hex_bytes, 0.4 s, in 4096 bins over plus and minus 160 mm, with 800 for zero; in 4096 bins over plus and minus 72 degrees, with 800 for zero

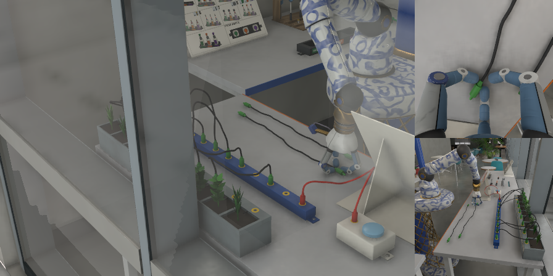R 329 1014 1672, -7 99 13, 87 0 49, 20, tips 0 -19 131, 15 9 132, -14 10 129. Base. Camera 1013, -2 47 88, 100 5 0

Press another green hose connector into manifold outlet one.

7FE7E7802800800800EC78008467F87CE7E68058197ED802800800800
